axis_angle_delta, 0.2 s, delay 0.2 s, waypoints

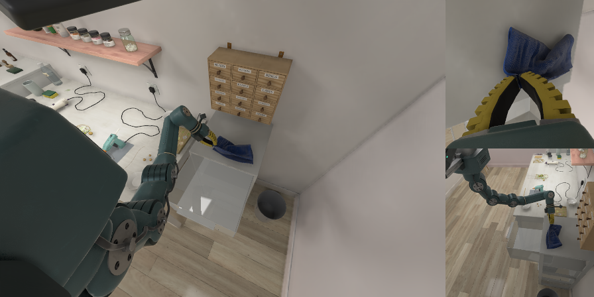R -66 497 924, 54 19 -82, 77 27 57, 4. Base. Head 113 54. Camera 171 67 1565, -23 53 -81, 92 40 0

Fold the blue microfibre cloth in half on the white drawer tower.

position: -0.8 0.0 -1.6; rotation: 0.95 -0.20 -0.25 0.2; gripper: 2.8
base: 0.0 -0.1 0.0
head: -0.1 0.0
